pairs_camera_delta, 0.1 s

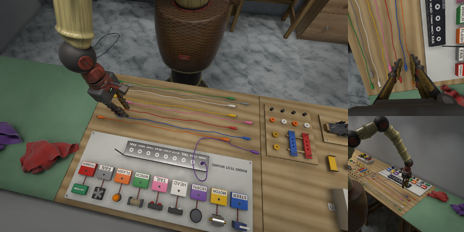R -202 -25 648, 14 45 88, -31 87 -39, 24. Base. Camera 680, -1 -42 -91

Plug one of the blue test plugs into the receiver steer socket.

position x=-46 y=-4 z=+27 rotation rx=+1.6 ry=-7.0 rz=-2.3 | base forward=+0 left=+0 turn_left=+0.0
